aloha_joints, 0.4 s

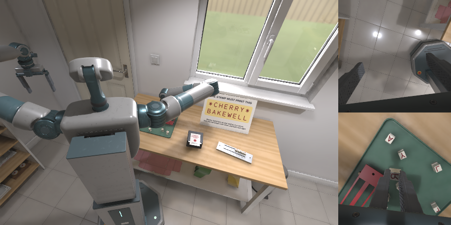R joints 90 64 -119 125 -107 66 64, 448 -347 112, 0 0 -100, -1 100 0, 18. L joints -17 123 24 112 120 -81 32, 475 440 456, 0 0 -100, 0 -100 0, 128. Torso joints 794. Base. Camera -543 -174 1112, 72 -16 -67, -18 -98 4
[-0.305, 2.138, 0.417, 1.963, 2.093, -1.419, 0.558, 1.00, 1.573, 1.111, -2.074, 2.179, -1.876, 1.160, 1.116, 0.14, 0.794, 0.000, 0.000, 0.000]

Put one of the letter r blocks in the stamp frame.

[-0.307, 2.139, 0.417, 1.962, 2.093, -1.418, 0.558, 1.00, 1.657, 1.421, -2.117, 2.230, -1.861, 1.205, 0.655, 0.00, 0.795, 0.000, 0.000, 0.000]
